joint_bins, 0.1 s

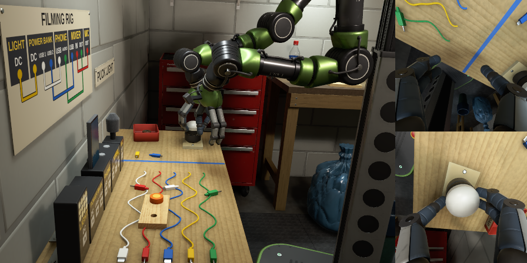R joints -41 35 42 -2 -108 -3, 485 124 865, 11 10 -99, 71 69 15, 48, tips 0 -33 145, 12 32 146, -12 33 146. L joints 30 -15 112 38 -84 108, 377 317 908, 0 0 -100, 74 -67 0, 70, tips 0 44 145, 12 -43 147, -12 -43 147. Torso joints 754. Camera 90 1283 1232, 30 -91 -30, -94 -33 5

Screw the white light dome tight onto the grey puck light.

131 125 134 149 135 170 68 128 128 128 128 128 128 128 128 128 128 128 128 128 128 128 141 128 128 128 128 128 128 128 128 128 128
